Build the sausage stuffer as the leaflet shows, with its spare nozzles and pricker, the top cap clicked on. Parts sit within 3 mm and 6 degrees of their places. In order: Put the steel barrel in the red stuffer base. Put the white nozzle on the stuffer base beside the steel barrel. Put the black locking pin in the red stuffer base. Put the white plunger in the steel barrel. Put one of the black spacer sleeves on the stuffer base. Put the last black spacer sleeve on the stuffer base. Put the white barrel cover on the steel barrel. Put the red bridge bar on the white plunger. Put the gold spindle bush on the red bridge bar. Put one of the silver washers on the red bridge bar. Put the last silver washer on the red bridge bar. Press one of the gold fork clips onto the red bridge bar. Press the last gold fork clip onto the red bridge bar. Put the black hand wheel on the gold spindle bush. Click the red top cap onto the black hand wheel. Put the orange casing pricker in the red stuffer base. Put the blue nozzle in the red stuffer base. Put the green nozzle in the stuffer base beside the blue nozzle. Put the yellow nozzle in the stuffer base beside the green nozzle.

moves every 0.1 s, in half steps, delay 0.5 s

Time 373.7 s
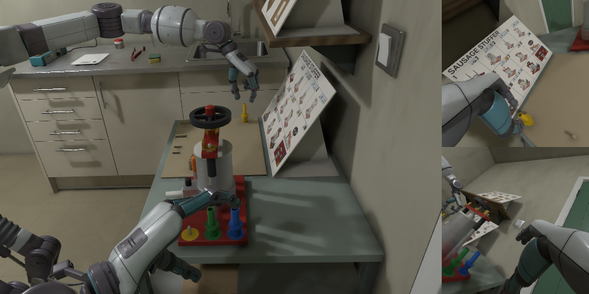C530 R488601348568559544544420540119t521486652i530630654m506630654e337570273 L513614538500600500416500554023t522472653i522412655m508446593e385546584

L502534501t500496500i501506500e503506497
L500514500t499496500i500506500
Lt499496500i500506500
L498502501t500496500i500506500
Lt500495500i501506500
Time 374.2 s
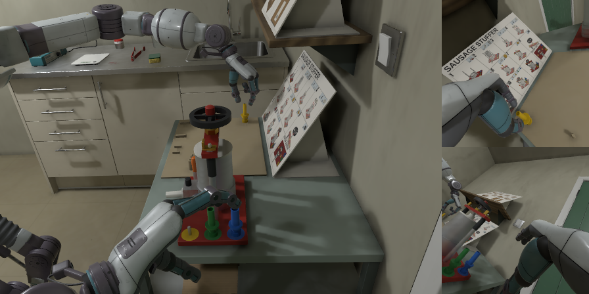C530 R488601348568559544544420540119t521486652i530630654m506630654e337570273 L513620538500600500416500554016t522468653i523417655m508446593e386549584

Lt500495500i501506500
Lt500495500i501506500
Lt500499500i500502500
Lt501494498i501507497m500500499
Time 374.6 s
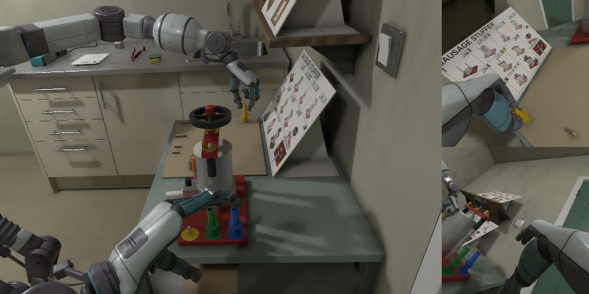C530 R488601348568559544544420540119t521486652i530630654m506630654e337570273 L513623538500600500416500554008t521463653i524424655m508446593e386549584

Lt501488496i502513495m500500496
L500500500t502483494i503516493
Lt502484495i503515494m500500496
Lt502487496i502513495m500500496
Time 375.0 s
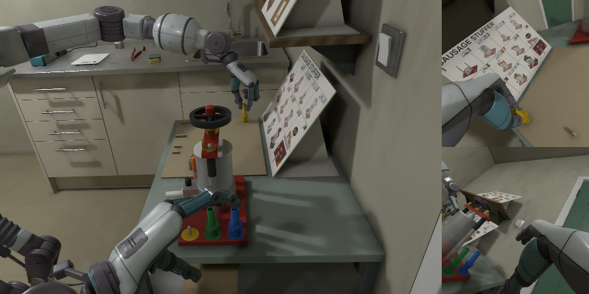C530 R488601348568559544544420540119t521486652i530630654m506630654e337570273 L513623538500600500416500554001t521459654i524429656m508446593e386549584

L500496500t502493498i501507498m500500496
L498474499m500500496
L493450498i501507498m500500496
L476424490t501493499m500500496
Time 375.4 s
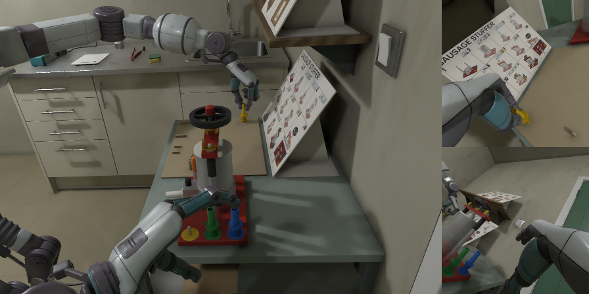C530 R488601348568559544544420540119t521486652i530630654m506630654e337570273 L513623538500600500416500554000t521458653i525431655m508446589e386549584

L455412482e462460528
L437412471500502500500m500499497e455458530
L425420460t502491497i502509497e451466531
L424426448498504501500t502489497i502511497m500499498e454470528
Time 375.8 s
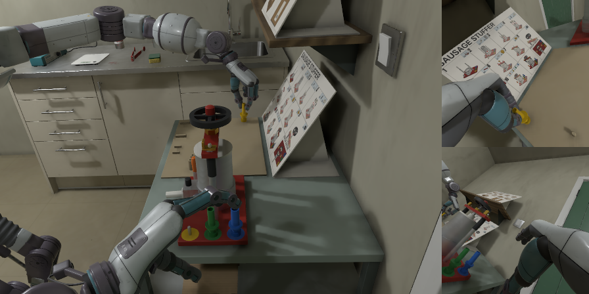C530 R488601348568559544544420540119t521486652i530630654m506630654e337570273 L513620538500600500416500554000t521458653i525430655m508446584e385548584

L421446440t502488496i502512496e457480525
L424452429498504501500t502487496i502514495e466478519
L426460420t502485495i502515494
L430464412t503484495i503516494
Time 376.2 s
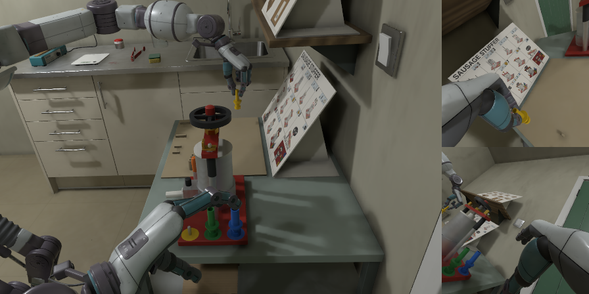C530 R488601348568559544544420540119t521486652i530630654m506630654e337570273 L503603533501600500416500554000t521458653i524431655m508445580e376540591

L436470406501502502500
L441476401501504502500e510480491
L444482398e517480487
L448486397498502501500e523478480
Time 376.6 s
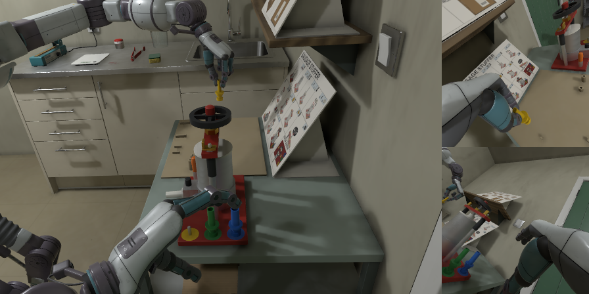C530 R488601348568559544544420540119t521486652i530630654m506630654e337570273 L487592520501600500417501556000t521458653i525431655m508444579e369536595

L453486393498502501500e532474474
L457488392498504501500e538472468
L460488389e545474462
L463490390e549476456
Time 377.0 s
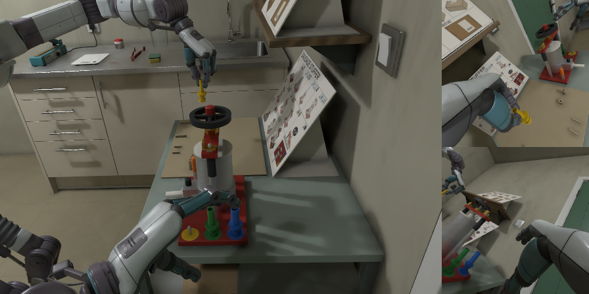C530 R488601348568559544544420540119t521486652i530630654m506630654e337570273 L474586501501600500418501557000t521457653i526431655m508444579e370532593

L467492389498502501500e553474448
L471490388498504501500e557468439
L472494387e560468430
L476492384500502500500t504490497i500510496e561468425
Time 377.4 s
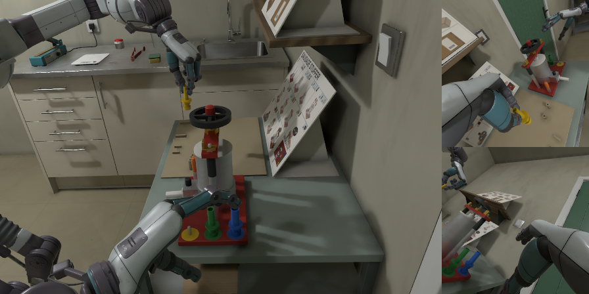C530 R488601348568559544544420540119t521486652i530630654m506630654e337570273 L465583479501600500419501559000t521457653i526431655m508444579e378527587

L482494384499502498500t504494499i500506498e561472419
L486496383499504498500i500506498e560476415
L490498384e558480409
L497502384498502501500t501493498e557484404
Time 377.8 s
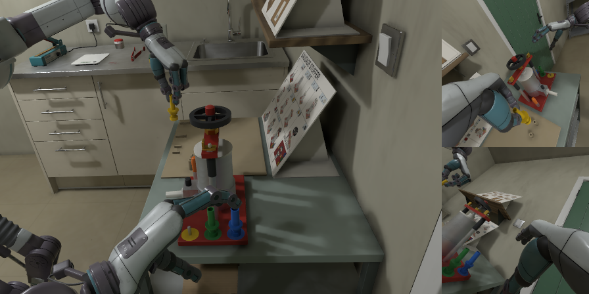C530 R488601348568559544544420540119t521486652i530630654m506630654e337570273 L458581457501600499420501560000t521457653i526431655m508444579e389520575

L505506384498502499500e554488400
L514514385498504499500t501492498i501508498
L521524389t501490497i501510497
L535538400499504498500t501489497i502511496e545518401
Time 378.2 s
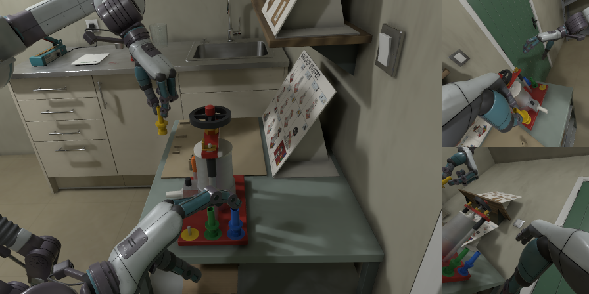C530 R488601348568559544544420540119t521486652i530630654m506630654e337570273 L455580433501600500421501562000t523458653i525431655m508444579e402515557

L548550410499504498500t501487496i502513495e539524409
L557564426498504499500t501486496i502514495
L560578442498504499500t502484495i503515495
L554588463e525556453
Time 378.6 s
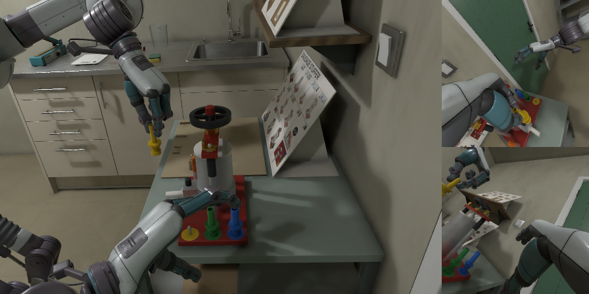C530 R488601348568559544544420540119t521486652i530630654m506630654e337570273 L456582409501600499422501563000t523458653i525430655m508444579e413515536

L541590477i503515494
L522578491
L510560499
L503530503
